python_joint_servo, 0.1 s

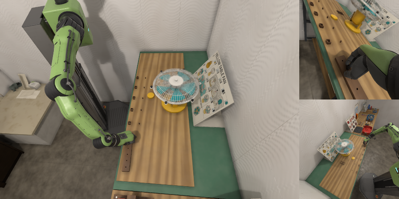R joints -57 77 60 42 61, 206 -616 37, 0 0 -100, 94 33 0, 21, tips 15 29 125, 23 64 125, 6 64 126, -10 40 66. Torso joints 820. Base. Camera 297 -998 887, 10 60 -79, 97 -25 -7
arm.servo_j([-1.000, 1.341, 1.040, 0.736, 1.068])
arm.gripper.move(0.021)
arm.move_thumb(0.015, 0.029, 0.125)
arm.move_index(0.023, 0.064, 0.125)
arm.move_middle(0.006, 0.064, 0.126)
arm.move_ring(-0.010, 0.040, 0.066)
torso.move(0.820)
base.move(0.000, 0.000, 0.000)

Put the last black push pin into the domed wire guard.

arm.gripper.move(0.018)
arm.move_thumb(0.015, 0.033, 0.125)
arm.move_index(0.023, 0.061, 0.125)
arm.move_middle(0.006, 0.061, 0.126)
